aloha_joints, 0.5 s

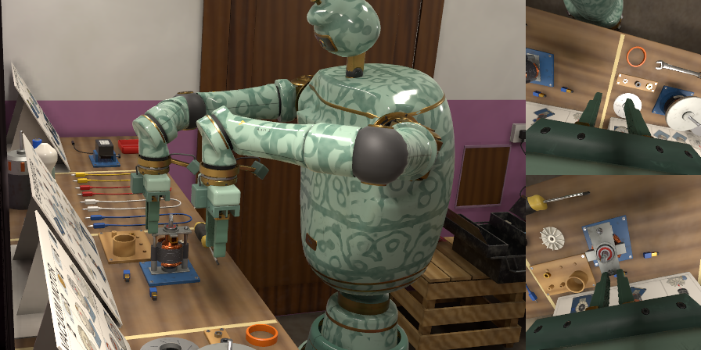R joints 93 8 -82 77 121 -117 108, 527 -1 116, 1 0 -100, 1 100 0, 14. L joints 119 53 -106 113 132 -103 90, 462 246 170, 0 1 -100, 0 100 1, 41. Torso joints 278. Base. Camera 826 1400 682, -34 -89 -30, -94 34 7
[2.081, 0.918, -1.855, 1.964, 2.311, -1.799, 1.572, 0.37, 1.627, 0.138, -1.439, 1.350, 2.108, -2.040, 1.887, 0.13, 0.278, 0.000, 0.000, 0.000]

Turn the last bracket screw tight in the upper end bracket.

[2.082, 0.918, -1.855, 1.964, 2.312, -1.799, 1.572, 0.37, 1.582, 0.154, -1.373, 1.394, 2.100, -2.116, 1.604, 0.11, 0.278, 0.000, 0.000, 0.002]
